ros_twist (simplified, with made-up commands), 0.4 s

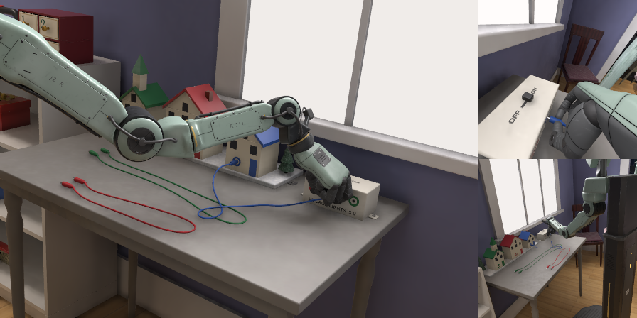R 838 -241 817, 32 17 -93, 27 -96 -9, 0, tips 22 43 128, 25 67 131, 8 54 77, -14 52 68. Base. Camera -141 -1081 1347, 59 73 -33, 79 -60 9

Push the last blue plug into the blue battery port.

twist: {linear: {x: 0.021, y: 0.009, z: 0.003}, angular: {x: 0.00, y: 0.00, z: 0.00}}
gripper: {position: 0.000}
thumb: {thumb_x: 0.002, thumb_y: 0.008, thumb_z: -0.008}
index: {index_x: 0.003, index_y: -0.007, index_z: -0.008}
middle: {middle_x: 0.000, middle_y: 0.000, middle_z: 0.000}
ring: {ring_x: 0.000, ring_y: 0.000, ring_z: 0.000}
cmd_vel: {linear: {x: 0.000, y: 0.000}, angular: {z: -0.002}}
